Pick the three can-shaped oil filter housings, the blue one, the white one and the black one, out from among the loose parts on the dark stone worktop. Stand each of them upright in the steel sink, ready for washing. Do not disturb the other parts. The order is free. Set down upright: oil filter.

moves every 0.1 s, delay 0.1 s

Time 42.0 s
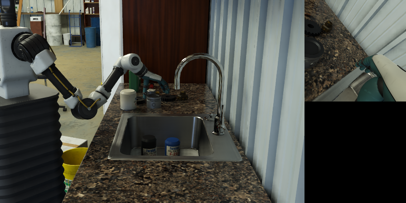C518 R499624664513599507589485544096t515488623i521606624m504606626r487607622l472604602e420628613

R457487534504498508500
R458487534503498508500
R458488534503498508500
R461488531503498507500
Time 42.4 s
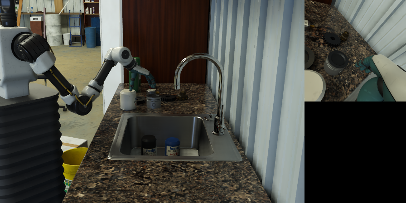C518 R479618680500599514589494546096t515488623i521606624m504606626r487607622l472604602e407626636

R466490527503498506500
R473491520503499505500
R480493515502499504500
R489496508
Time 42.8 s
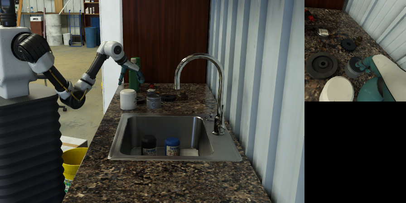C518 R467615690492598518588498547096t515488623i521606624m504606626r487607622l472604602e400624646

R496498503
hold
hold
R498498500
hold
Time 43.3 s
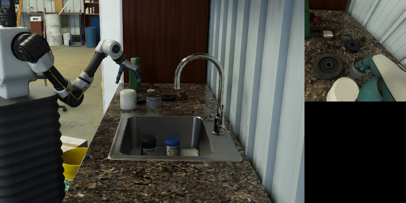C518 R465614692490598518588500548096t515488623i521606624m504606626r487607622l472604602e398623648

hold
hold
hold
hold
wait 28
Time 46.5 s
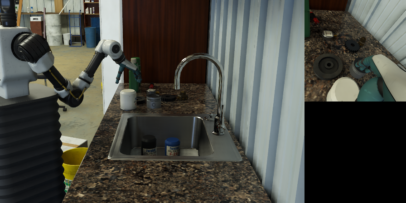C518 R464614692490598518588500548096t515488623i521606624m504606626r487607622l472604602e398623648

hold
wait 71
R498503500500496500500
R498508500500491500500
R499513500501488500500
